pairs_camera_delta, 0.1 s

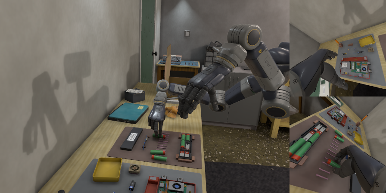R 74 183 1170, -1 95 31, -28 30 -91, 22, tips 15 28 125, 24 66 126, 6 66 126, -10 40 66, -21 39 59. L 158 38 673, -2 95 31, 94 -9 33, 96, tips 15 12 123, 21 -106 124, 4 -106 125, -13 -107 122, -28 -104 102. Base. Camera 572, 2 -95 -32

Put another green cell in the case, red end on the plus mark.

R: position x=-1 y=+11 z=+4 rotation rx=+0.1 ry=-0.6 rz=+0.3 thumb thumb_x=+0 thumb_y=+0 thumb_z=+0 index index_x=+0 index_y=+0 index_z=+0 middle middle_x=+0 middle_y=+0 middle_z=-1 little little_x=+0 little_y=+0 little_z=+0 | L: position x=+0 y=+0 z=+0 rotation rx=+0.0 ry=+0.0 rz=+0.1 | base forward=+0 left=+0 turn_left=+0.0
